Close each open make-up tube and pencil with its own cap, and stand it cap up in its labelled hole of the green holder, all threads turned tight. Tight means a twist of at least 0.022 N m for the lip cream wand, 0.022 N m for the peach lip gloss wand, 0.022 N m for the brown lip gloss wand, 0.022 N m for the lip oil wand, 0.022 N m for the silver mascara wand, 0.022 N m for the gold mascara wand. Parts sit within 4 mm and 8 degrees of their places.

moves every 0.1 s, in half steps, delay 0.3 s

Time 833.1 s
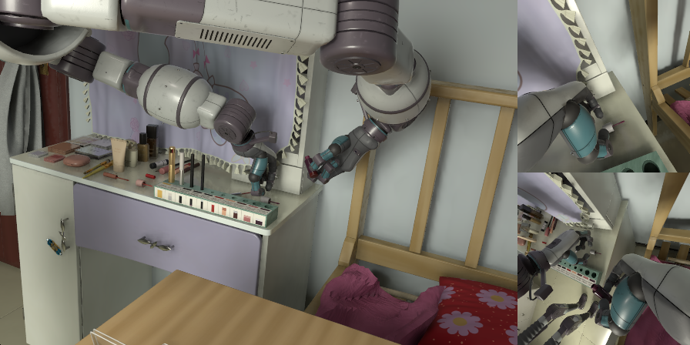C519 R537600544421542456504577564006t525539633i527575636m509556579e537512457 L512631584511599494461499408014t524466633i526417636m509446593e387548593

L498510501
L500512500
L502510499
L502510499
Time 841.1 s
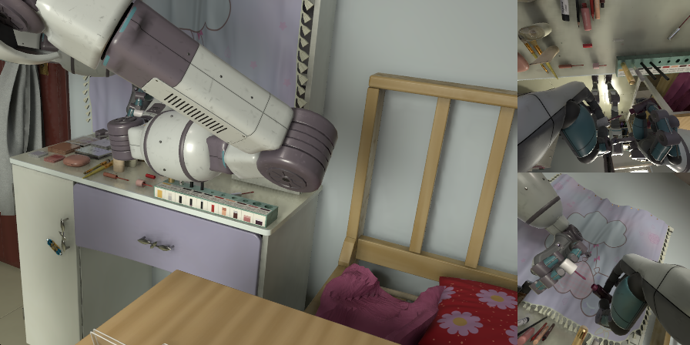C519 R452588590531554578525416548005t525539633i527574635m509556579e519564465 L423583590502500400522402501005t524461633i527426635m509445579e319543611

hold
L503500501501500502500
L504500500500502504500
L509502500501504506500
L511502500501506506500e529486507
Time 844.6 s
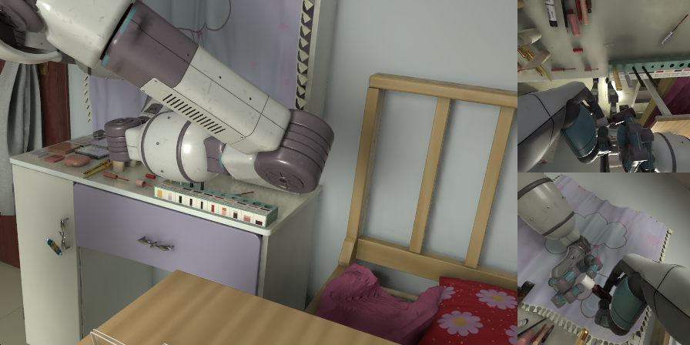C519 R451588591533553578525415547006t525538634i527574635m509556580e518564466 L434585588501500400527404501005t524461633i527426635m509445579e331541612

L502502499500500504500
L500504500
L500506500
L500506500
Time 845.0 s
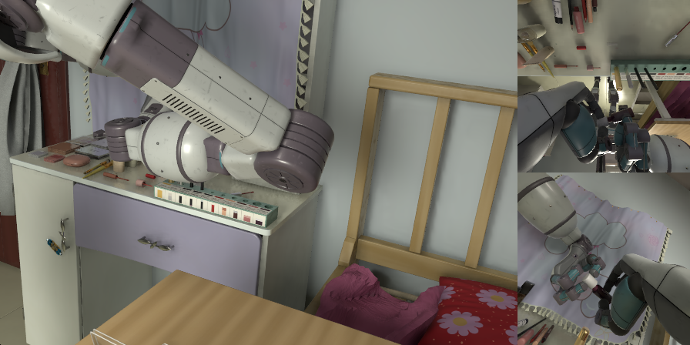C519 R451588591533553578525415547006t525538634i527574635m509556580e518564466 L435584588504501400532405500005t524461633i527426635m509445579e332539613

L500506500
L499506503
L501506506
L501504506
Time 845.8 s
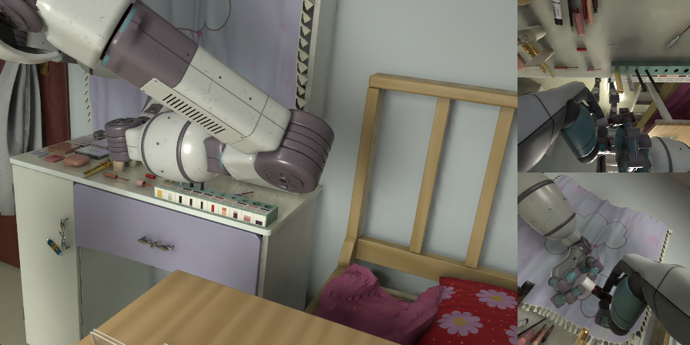C519 R451588591533553578525415547006t525538634i527574635m509556580e518564466 L435586589504501400533405500005t523461633i527426635m509445579e332540612

L500500491
Rt502507497i501495498 L502500499499500498500
Rm500500499 L502500504499500494500
Rt502508497i501494497 L501498506499500492500
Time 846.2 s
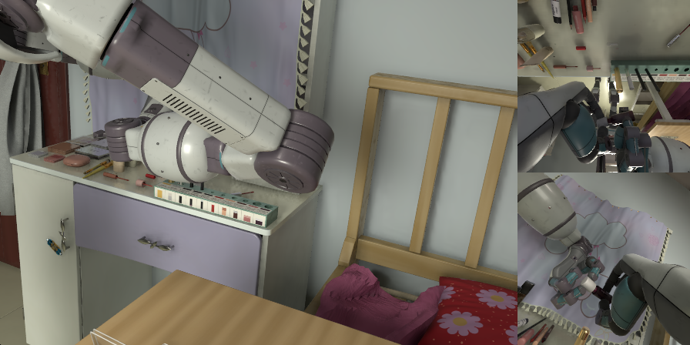C519 R451588591533553578525415547006t524538634i527574636m509556580e518564466 L435586588504501400533405500005t524461632i527426635m509445579e332540612

Rt502509497i501493497 L502496504498500490500
Rt501506498i501495498 L503496501499500492500
Rt501504498i501497498
L500498500499500498500
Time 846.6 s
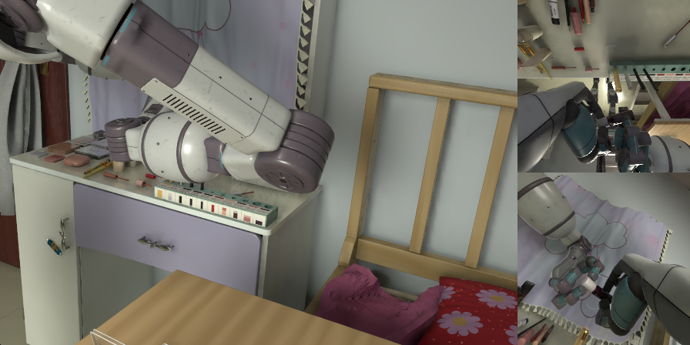C519 R451588591533553578525415547006t524539633i527574636m509556579e518564466 L435586588504501400529404500005t524461632i527426635m509445579e331541612

Rm500500501
hold
hold
L502502499500502496500
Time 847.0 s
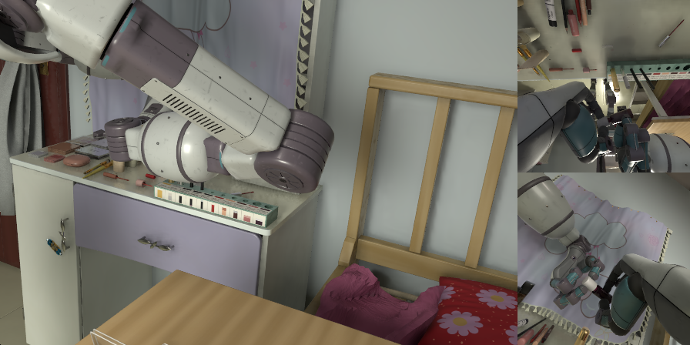C519 R451588591533553578525415547006t525539633i527575636m509556579e518564466 L435585588504500400526403501005t525461632i527426635m509445579e330541612

L504504498499502492500
L504504498499502492500
L504502498
hold
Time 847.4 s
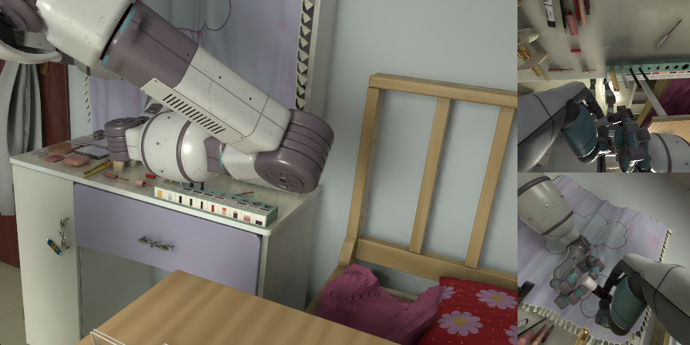C519 R451588591533553578525415547006t525539633i527575635m509556580e518564466 L435585588503500400524403501005t525461632i527426635m509445579e330542612

L503500501
hold
hold
hold
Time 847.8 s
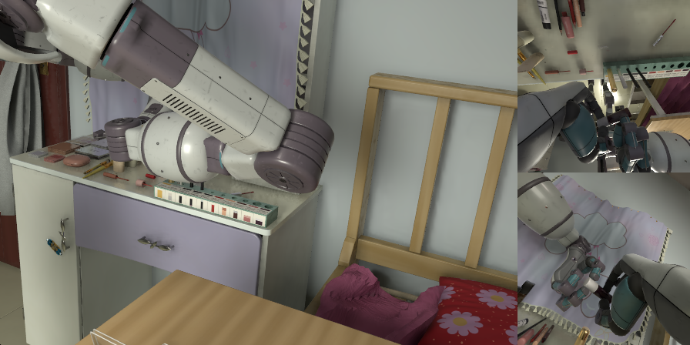C519 R451588591533553578525415547006t525539633i527575635m509556580e518564466 L436586588502499400521402502005t525461632i527426635m509445579e330542612

Lt501496499i501504499
L500500500501500497500t500499500i500501500
L500500500500500500500t500501500i500499500
hold
Lt500501499i500499499
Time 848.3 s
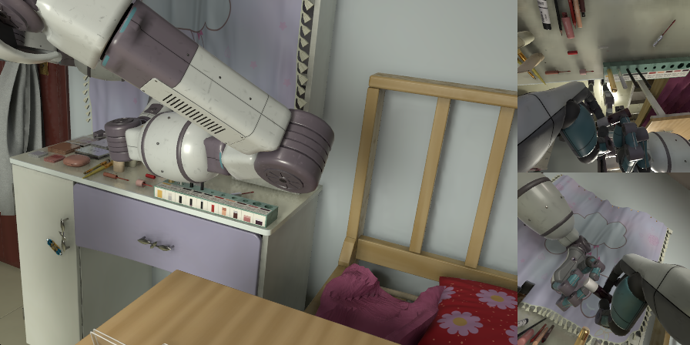C519 R451588591533553578525415547006t525539633i527575635m509556580e518564466 L436586588503499400521402502005t525461633i527426635m509445579e331542612

Lt500501499i500499499
Lt500505500i499495499m500500501
Lt500510501i498489500m500501506
L501500506t500507501i499491500m500502509
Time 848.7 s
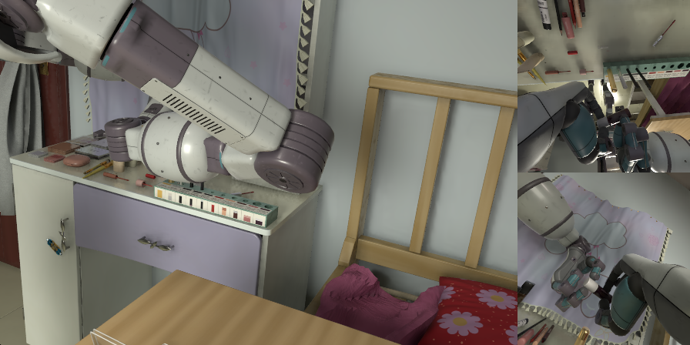C519 R451588591533553578525415547006t525539633i527575635m509556580e518564466 L436586588503499400521402502008t525463632i527424635m509445579e331542612

L500500515t500502501m500501509
R500502500 L500500529502498499500i500499500m500500507
L498498534504492498500m500499505
R503500501503502501500 L497492532509480496500
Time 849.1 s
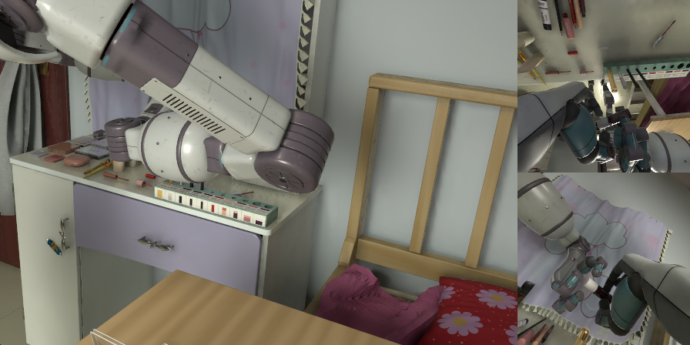C519 R451588591533553578525415547006t525539633i527575635m509556580e518564466 L436586588503499400521402502020t525471633i525415635m509446584e331542612

R508496503503504503500 L495486524519466494500
R513494505504510509500 L497482519528452490500
R520492506506516513500 L499478513534442487500e375472499
R525492511509520516500i500495498 L502478510538436487500e372466493
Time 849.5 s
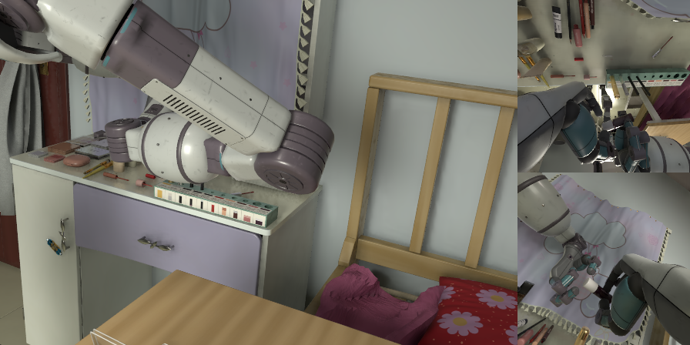C519 R452588591533552579526415546006t525539633i527575635m509556580e518564466 L436585595511503401519402499019t524470634i525414635m509446592e328541612

R528488514510520517500t501505499 L505476507540434487500
R528488514510520517500t501506498i501494497m500500499 L512478501543436488500
R526490510509518516500t501507498i501493497 L515480495543436489500
R518494507507514510500t501508497i501492497 L518482487542440492500
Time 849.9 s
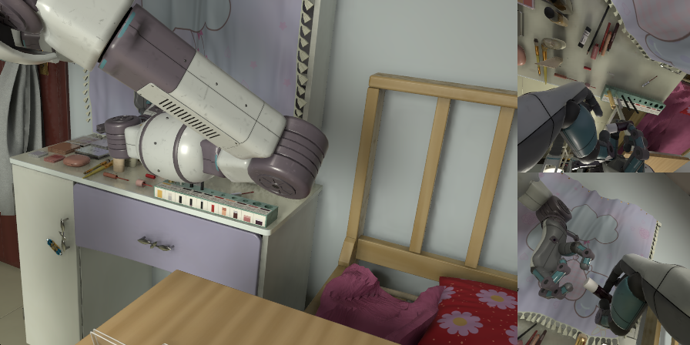C519 R456586593536552577538416539006t525539633i527575635m509556580e516567467 L438582598549524416516403482019t525469634i525414635m509446592e307536612

R513494505505510507500t501507497i501493497e494506511 L520484485538446492500
Rt501504499i501496499 L516488486530460493500
L511492491520474496500
L507496497510486498500
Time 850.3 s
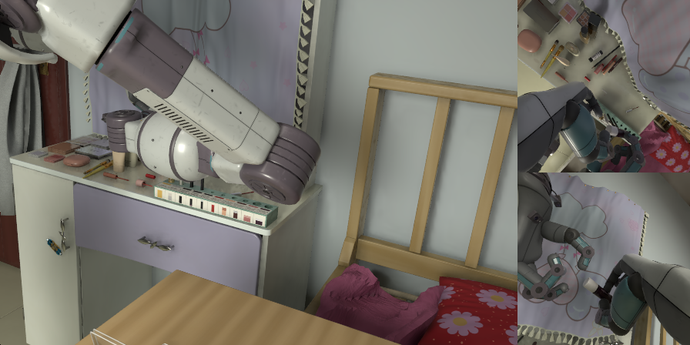C519 R460584595539551576549418530006t525539633i527574635m509556579e513571469 L442580599576538448520409464019t525469634i525414635m509446592e292530610

Rm500500501
Ri500496498
hold
R500500500
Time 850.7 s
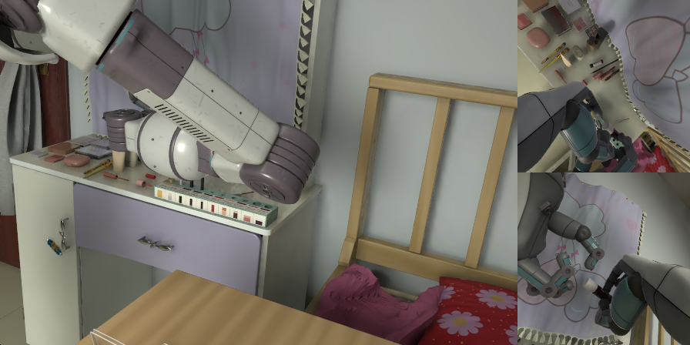C519 R461584595540551576551418528006t525539633i527575636m509556579e512571470 L445578598586542470526415455019t525469634i525414635m509446592e292531610

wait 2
L504504498498502501500
L509508496497504499500
L521512493497504499500
L528514490499504498500
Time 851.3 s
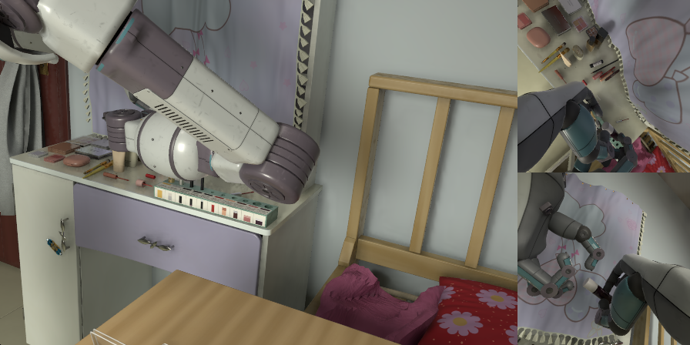C519 R461584595540551576551418528006t525539633i527575636m509556580e512571470 L445578598586542471526415455019t525469634i525414635m509446592e293531610

L526510490e524506505
L517508495e517502503
L508502499e508498503
hold
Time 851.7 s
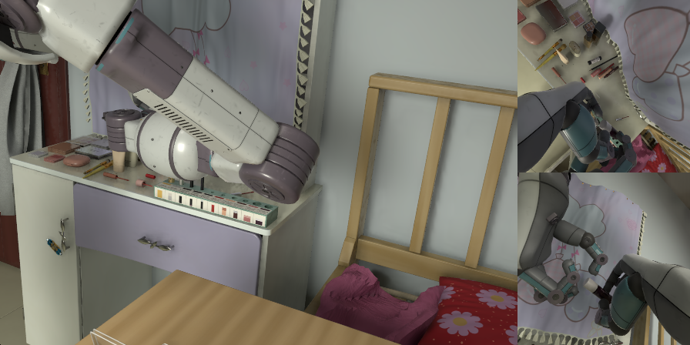C519 R461584595540551576551418528006t525539633i527575636m509556580e512571470 L447580597586541468525414455019t525469634i525414635m509446592e296533610

hold
hold
hold
L501500497497500499500t499497500i500503501
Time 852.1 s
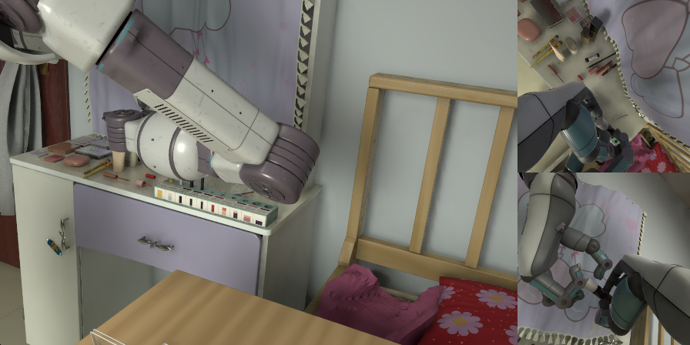C519 R461584595540551576551418528006t525539633i527574636m509556580e512571470 L450581596586541468524414455019t525469634i525414635m509446592e298533611

Lt499496500i500505501
Lt500496500
L498498501502500499500i501506500
Lt500498500i501506500
L500500500i501506500
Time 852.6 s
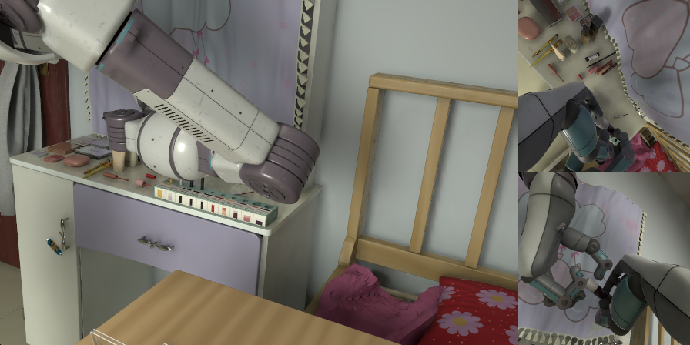C519 R461584595540551576551418528006t525539633i527574636m509556580e512571470 L451581596586540467524413456016t524467634i525416636m509446592e298533611

Lt500498500i501506500
Lt500497500i501506500
Lt500499499i500501499
L500500500503500501500t500498498i500503498
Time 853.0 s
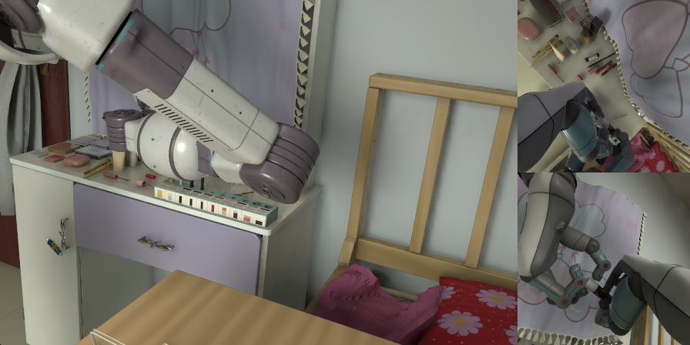C519 R461584595540551576551418528006t525539633i527575636m509556580e512571470 L450581596586540468523414455009t524464634i526423636m509446592e298533611

L500500500512504497500t501495497i501506496m500500496
L500500500525510491500t501492497i502509496
L500502500540518482500m500500496
L501502502555522476500t501491497i502509496m500500496e469520485
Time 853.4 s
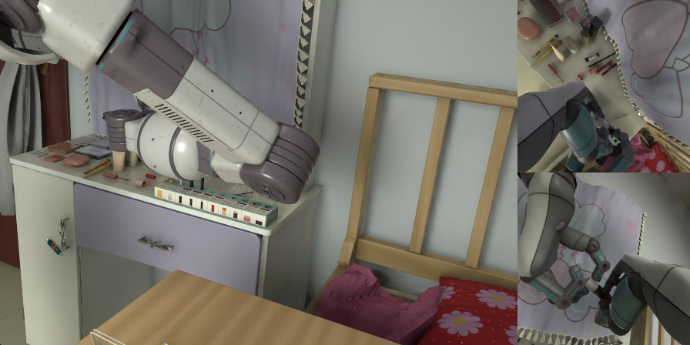C519 R461584595540551576551418528006t525539633i527575636m509556580e512571470 L450581596586540468523414455008t524464634i527426636m509446592e298533611

L499504503568526470500i501509496m500500496
L499500503578530468500m500500496
L500502500581530466500m500500496e454552466
L501500502579530465500
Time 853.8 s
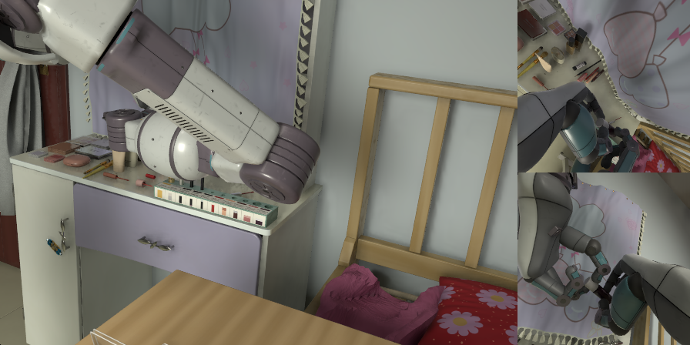C519 R461584595540551576551418528006t525539633i526575636m509556580e512571470 L451581596586540469509427433006t524463633i528427635m509445587e294536609

L500502500574530465500m500500496
L500502500569528469500e464572453
L498502501566526471500
L501500502556522473500m500499498e478576446
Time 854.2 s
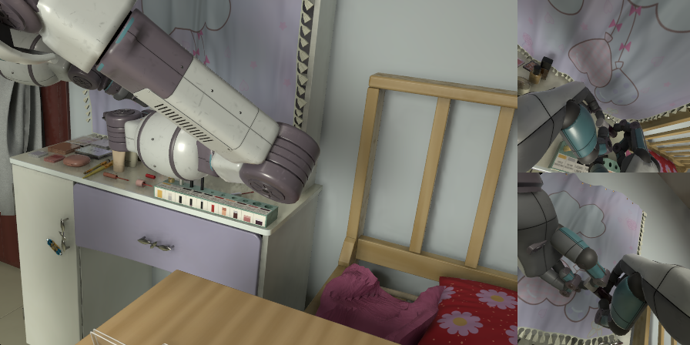C519 R461584595540551576551418528006t525539633i526575636m509556580e512571470 L451581597588538471480473406006t525462633i527427635m509445582e286544603

L501504502545518478500
L502500499539516480500
L502502499538516481500e496606421
L502502499534514483500
